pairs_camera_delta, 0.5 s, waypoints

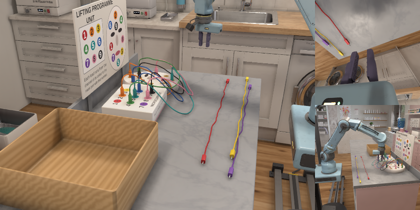R 188 -262 1394, 0 89 45, -87 -22 44, 20. Base. Camera 554, 0 -90 -44

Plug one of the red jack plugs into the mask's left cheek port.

position x=+99 y=+78 z=+17 rotation rx=+26.4 ry=-2.7 rz=-14.7
